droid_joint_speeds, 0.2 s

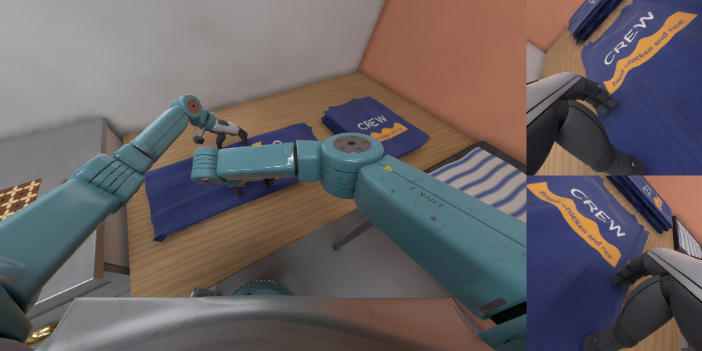R joints 79 -12 -99 72 55 -112 149, 448 31 829, 1 -1 -100, 44 -90 1, 80, tips 15 -1 124, 21 94 125, 4 94 125. L joints 65 15 -46 49 73 -65 -50, 633 120 828, 1 -1 -100, -44 90 -1, 79, tips 15 0 124, 21 -94 125, 4 -94 125. Torso joints 282. Base. Head 0 55. Camera 150 0 1326, 57 0 -82, 0 -100 0

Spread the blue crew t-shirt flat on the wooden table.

[-0.01, 0.00, 0.00, -0.01, -0.01, 0.01, 0.00, 0.17, 0.000, 0.000, 0.000, 0.000, 0.000, 0.000, 0.000, 0.000, 0.000, -0.02, 0.01, 0.00, 0.01, 0.00, 0.01, -0.01, 0.17, 0.000, 0.000, 0.000, 0.000, 0.000, 0.000, 0.000, 0.000, 0.000, 0.000, 0.000, 0.000, 0.00, 0.00, 0.00]
